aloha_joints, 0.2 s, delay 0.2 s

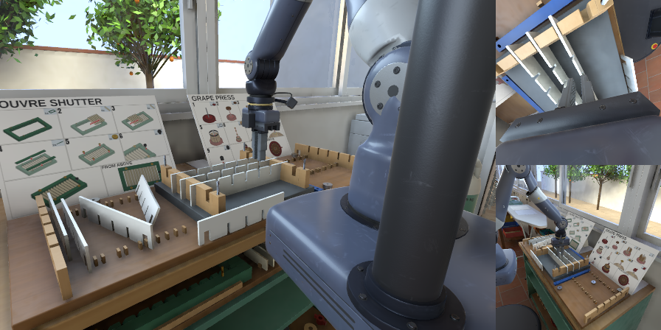R joints -5 36 102 0 42 89, 450 33 127, 0 0 -100, -99 -10 0, 14. Torso joints 513. Base. Camera -182 360 317, 87 -40 -29, -42 -91 2
[-0.080, 0.627, 1.780, 0.006, 0.739, 1.546, 0.13, 0.513, 0.000, 0.000, 0.000]

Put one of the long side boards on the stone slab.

[0.141, 0.703, 1.628, 0.000, 0.813, 1.666, 0.20, 0.513, 0.000, 0.000, 0.000]
